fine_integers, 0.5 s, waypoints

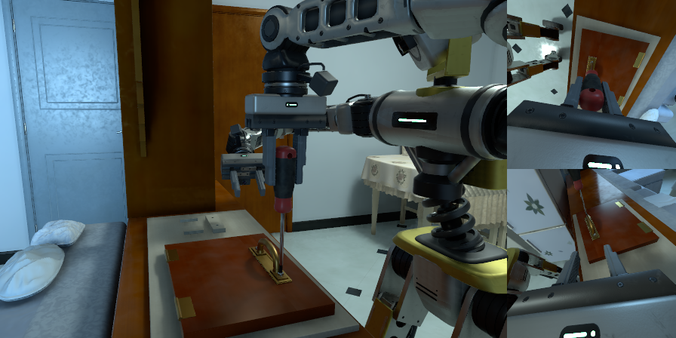R 395 -166 114, 12 90 -41, 99 -13 0, 45. L 418 83 195, 1 1 -100, 100 -3 1, 33. Base. Camera 619 563 298, -30 -94 -17, -95 30 0
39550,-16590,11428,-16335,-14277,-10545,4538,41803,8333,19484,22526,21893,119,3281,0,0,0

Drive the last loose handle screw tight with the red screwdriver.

39560,-16577,11359,-16335,-14273,-10540,4538,41962,8542,19276,30908,5784,-14,12,-13,3,0
